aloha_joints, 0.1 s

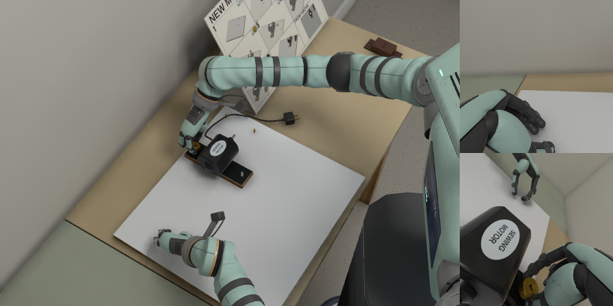R joints 39 44 -18 72 96 -78 -22, 573 -305 48, 0 0 -100, 64 77 0, 4, tips 3 27 105, 23 50 106, 5 37 64. L joints 58 20 -63 71 32 -42 105, 586 -68 33, 6 -62 -78, -100 -8 -2, 20, tips 12 -23 104, 17 -55 105, 3 -56 105. Torso joints 223. Base. Camera 393 618 1336, 6 -58 -82, -99 -10 0
[1.017, 0.349, -1.096, 1.244, 0.554, -0.728, 1.836, 0.24, 0.012, -0.023, 0.104, 0.017, -0.055, 0.105, 0.003, -0.056, 0.105, 0.683, 0.771, -0.309, 1.256, 1.668, -1.358, -0.390, 0.05, 0.003, 0.027, 0.105, 0.023, 0.050, 0.106, 0.005, 0.037, 0.064, 0.223, 0.000, 0.000, 0.000]

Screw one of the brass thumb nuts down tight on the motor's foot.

[1.020, 0.334, -1.109, 1.198, 0.567, -0.702, 1.820, 0.37, 0.012, -0.023, 0.104, 0.017, -0.055, 0.105, -0.001, -0.075, 0.110, 0.689, 0.768, -0.310, 1.246, 1.668, -1.360, -0.393, 0.00, 0.015, 0.040, 0.101, 0.018, 0.036, 0.100, 0.005, 0.037, 0.063, 0.223, 0.000, 0.000, 0.000]
